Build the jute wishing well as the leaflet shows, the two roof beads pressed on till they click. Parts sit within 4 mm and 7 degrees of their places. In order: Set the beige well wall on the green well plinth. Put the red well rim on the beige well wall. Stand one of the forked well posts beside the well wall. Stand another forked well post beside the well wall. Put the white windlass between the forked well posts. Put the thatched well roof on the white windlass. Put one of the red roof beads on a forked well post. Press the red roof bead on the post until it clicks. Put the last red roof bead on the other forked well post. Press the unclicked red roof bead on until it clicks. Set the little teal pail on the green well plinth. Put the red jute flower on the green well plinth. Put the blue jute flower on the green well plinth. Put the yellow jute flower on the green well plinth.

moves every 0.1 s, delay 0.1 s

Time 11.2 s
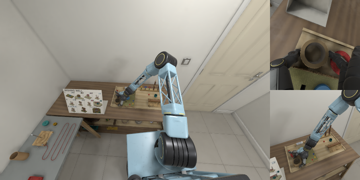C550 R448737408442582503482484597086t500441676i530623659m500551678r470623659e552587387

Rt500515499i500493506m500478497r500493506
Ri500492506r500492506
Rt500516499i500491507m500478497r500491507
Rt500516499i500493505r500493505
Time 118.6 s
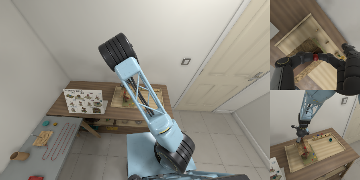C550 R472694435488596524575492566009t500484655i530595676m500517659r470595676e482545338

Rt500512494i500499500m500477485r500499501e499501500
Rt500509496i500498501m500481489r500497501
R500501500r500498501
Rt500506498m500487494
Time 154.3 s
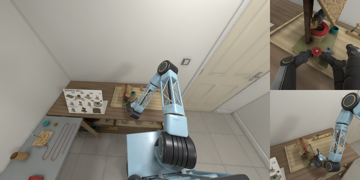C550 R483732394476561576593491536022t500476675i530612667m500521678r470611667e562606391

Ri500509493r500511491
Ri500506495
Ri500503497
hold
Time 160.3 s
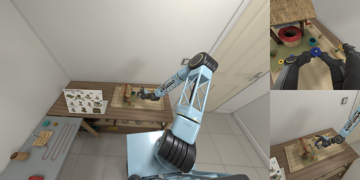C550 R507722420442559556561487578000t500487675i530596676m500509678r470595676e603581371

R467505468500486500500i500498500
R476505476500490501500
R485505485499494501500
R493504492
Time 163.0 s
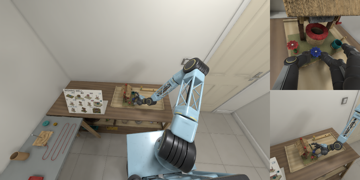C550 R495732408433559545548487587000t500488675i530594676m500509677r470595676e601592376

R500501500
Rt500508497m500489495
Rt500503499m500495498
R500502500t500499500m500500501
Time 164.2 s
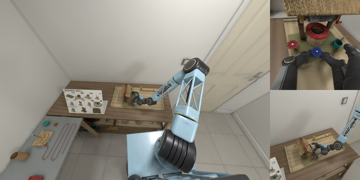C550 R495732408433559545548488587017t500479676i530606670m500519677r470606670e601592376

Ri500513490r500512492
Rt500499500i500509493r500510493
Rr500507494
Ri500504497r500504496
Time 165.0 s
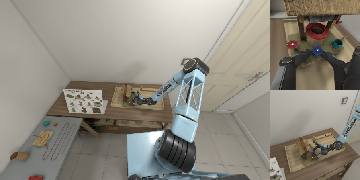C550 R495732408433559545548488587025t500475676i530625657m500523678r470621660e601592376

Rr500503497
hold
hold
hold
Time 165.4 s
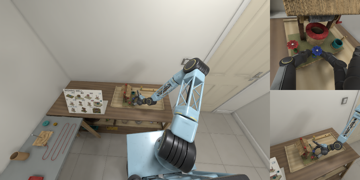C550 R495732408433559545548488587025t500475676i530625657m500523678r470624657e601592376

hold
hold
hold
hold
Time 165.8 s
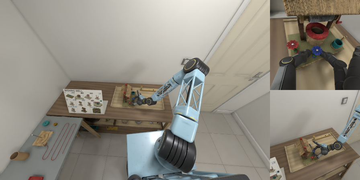C550 R495732408433559545548488587025t500475676i530625657m500523678r470625657e601592376

R508498496
R519496495
R531498505500501500500e526497485
R536501519500502501500e530502483
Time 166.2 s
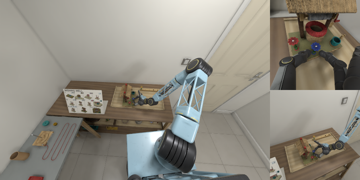C550 R504731409434560546548487587025t500475676i530625657m500523678r470625657e607591373

R536501531499504501500e531504482
R533497538499506501500
R529492543499508501500
R525490545498509501500
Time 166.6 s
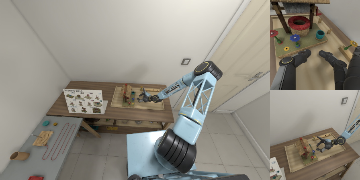C550 R517730425437559550556490582025t500475676i530625657m500523678r470625657e618592366

R523491546498509501500
R523494546499509501500
R522499544499508501500
R520502540499507501500
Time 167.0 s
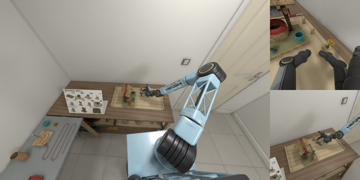C550 R526728441442560555565493576025t500475676i530625657m500523678r470625657e622594364

R514504529500505501500
R508503518500503500500
R503502508500502500500
R501501505
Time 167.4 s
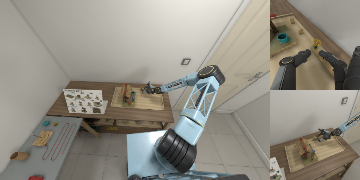C550 R529729450444560557568494573025t500475676i530625657m500523678r470625657e623598364

hold
hold
R500500500
hold
hold
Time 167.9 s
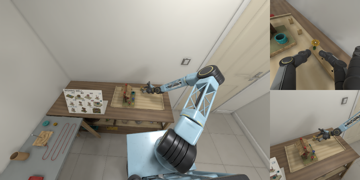C550 R530729451444560558569494572025t500475676i530625657m500523678r470625657e623598364

hold
R492503507t500504500m500496500
R485507513t500506500m500495500
R482508516m500495500
R486506514t500506500m500495500
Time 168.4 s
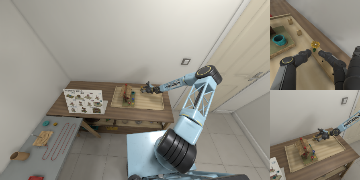C550 R526731454444560558569494573018t500478676i530625657m500520678r470625657e619601368

R492503508t500506500m500495500
Rt500505500m500495500
Rt500506500m500495500
Rt500505500m500495500
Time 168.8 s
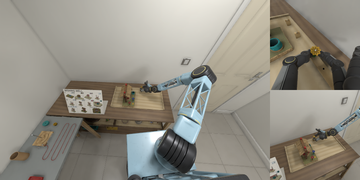C550 R523733457444560558569494572007t500484676i530625657m500514678r470625657e617602370

Rt500505500m500495500
Rt500501499m500498499
Rt500504498i500499501m500493497r500498502
Rt500507496i500495504m500488494r500493506
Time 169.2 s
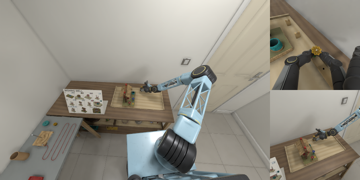C550 R523732457444560558569494572002t500487676i530625657m500512678r470625657e617602370

Rt500510496i500491508m500485493
Rr500492506
R500498500i500492506r500492506
R500490500i500492506r500492506
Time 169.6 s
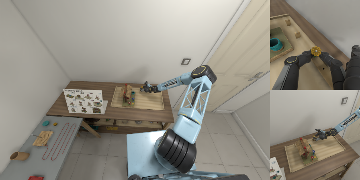C550 R523732457444560558569494572000t500488675i530617664m500511678r470617663e617602370

R499481498i500492506r500492505e494477498
R494479485i500492505r500492505e488468499
R488482471500500499500i500495503r500492505e485466499
R485489457i500498501r500492505e483469500
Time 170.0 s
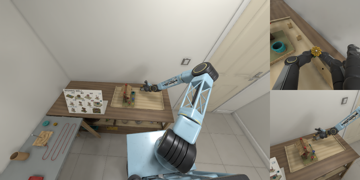C550 R521726453444560558569494572000t500488675i530607671m500511678r470608669e613591369

R484493449i500497502r500492505e483473500
R484496444i500496502r500493504e484478501
R486498444
R486499444
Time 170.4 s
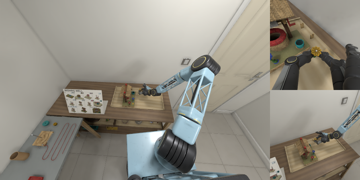C550 R516723432445560558569493572000t500488675i530603673m500511678r470599675e606581369

R486500443i500497501
R483500444i500496502r500499500
R478501447
R469502457i500496502r500499500
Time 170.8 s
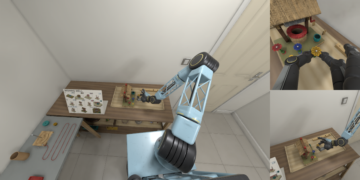C550 R509723409445560558569493572000t500488675i530599674m500511678r470597676e601580372

R463503468r500498501
R467504482
R478505492
R489503498
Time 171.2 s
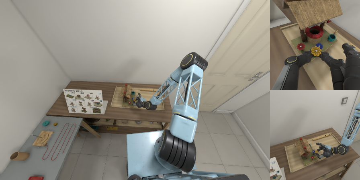C550 R497724398445560558569493572000t500488675i530596676m500511678r470595676e591584378

R495502499
R497500500
R498500500
hold
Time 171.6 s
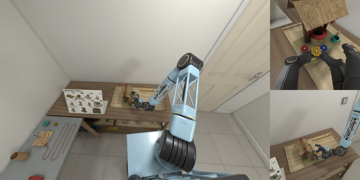C550 R494725397445560558569494572000t500488675i530596676m500511678r470595677e589585379

hold
hold
R500501500
R500503499
R500505499
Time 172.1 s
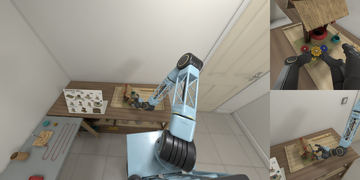C550 R494726397445560558569494572000t500488675i530596676m500511678r470595677e589586379

R500506499
R500506500
R500506500
R501506500
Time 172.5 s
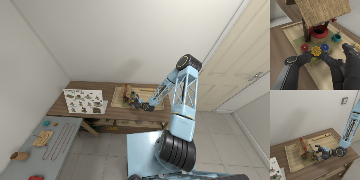C550 R494728397445560558569494572000t500488675i530596676m500511678r470595677e589589380

R501506500
R500506500
R499506500
R500506500
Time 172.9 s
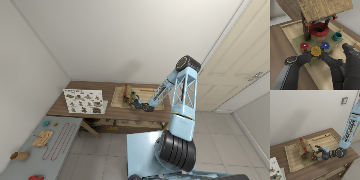C550 R494730397445560558569494572000t500488675i530596676m500511678r470595677e589592381

R500505500
hold
hold
hold
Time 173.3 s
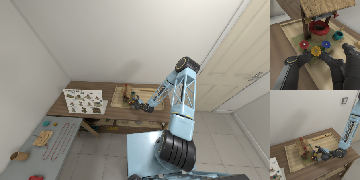C550 R494732397445560558569494572000t500488675i530596676m500511678r470595677e589593381

R500500499t500506498i500499500m500491497
R500501499t500501499i500499500m500498499
Rt500499500i500501500m500501500
R500499500i500501500
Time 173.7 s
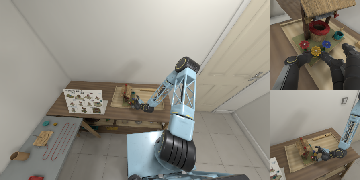C550 R494732397445560558569494572001t500488676i530595676m500512678r470595677e589593381

Rt500499500
Rt500499500m500501500
Rt500496500m500503500
Rt500491500i500511494m500508500r500512493
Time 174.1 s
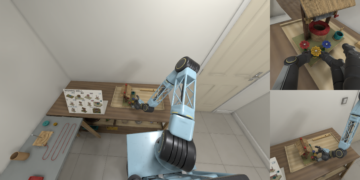C550 R494732397445560558569494572004t500486676i530597676m500514678r470595677e589593381

Rt500488500i500516490m500510500r500517491
Rt500491500i500516490m500508500r500523486
Ri500516489m500504500r500518488
Ri500513490r500511491
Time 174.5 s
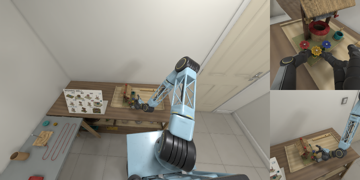C550 R494732397445560558569494572024t500476676i530613666m500523678r470616664e589593381

Ri500511492r500508493
hold
hold
Ri500501499
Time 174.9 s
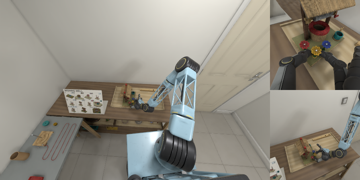C550 R494732397445560558569494572024t500475676i530624657m500523678r470624658e589593381

hold
hold
hold
hold
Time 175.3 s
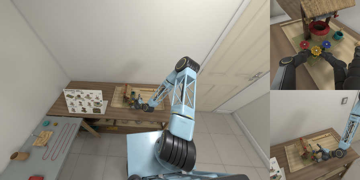C550 R494732397445560558569494572024t500475676i530624657m500523678r470624657e589593381

hold
hold
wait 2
R504499496t500498500m500502500
R508496492t500495500m500505500
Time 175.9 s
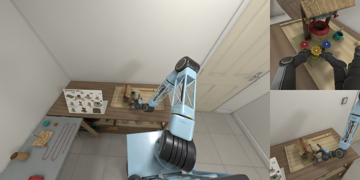C550 R494732396445560558569494572025t500475676i530624657m500523678r470624657e589593381

R514493489500498500500t500491500m500508500
R517490489500497500500t500489500m500511500e516486489
R522486492499495500500t500488500m500512500e523478482
R525481497498493500500t500489500m500511500e527470475
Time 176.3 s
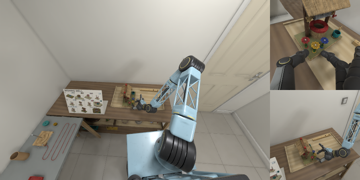C550 R501727392443560555566494575045t500465676i530624657m500533678r470624657e596587377

R527478503498491500500e531463470
R526476507498490500500e532464466
R524475511498489499500e535469463
R524476512498489499500e538476461
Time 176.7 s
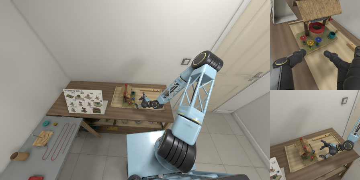C550 R511718394436562546555495583059t500458676i530624657m500540678r470624657e609573364

R522477512498490499500e541486461
R519480510498491500500e542495463
R516482509498492500500e538501467
R513487507499494500500e530504474
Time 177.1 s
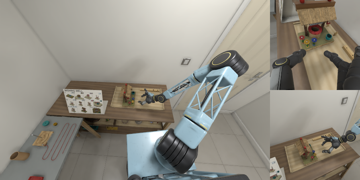C550 R519710398432564535544497590060t500458676i530624657m500541678r470624657e624569349

R510489505499496500500e525507479
R508491504499496500500e523508482
R508491505500496500500e515502486
R509491505500496500500e500491493
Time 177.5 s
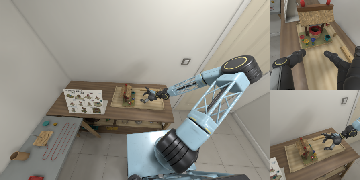C550 R523706400431565531539498592060t500458676i530624657m500541678r470624657e632570342

R510488505499496500500e480472500
R513485506499495500500e465460504
R515483506499494499500e460459505
R515483507499494499500e464465503
